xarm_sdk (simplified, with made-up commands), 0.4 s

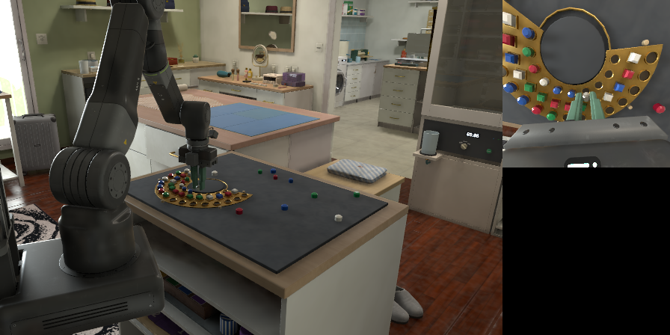R 374 324 49, 0 0 -100, 69 -72 0, 14. Base. Camera 40 -846 533, 38 86 -33, 92 -39 2
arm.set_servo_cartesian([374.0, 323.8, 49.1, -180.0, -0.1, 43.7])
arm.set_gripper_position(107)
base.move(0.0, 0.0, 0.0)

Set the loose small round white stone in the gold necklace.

arm.set_servo_cartesian([375.2, 326.0, 32.1, -180.0, 0.0, 43.7])
arm.set_gripper_position(0)
base.move(0.1, -0.1, 0.0)
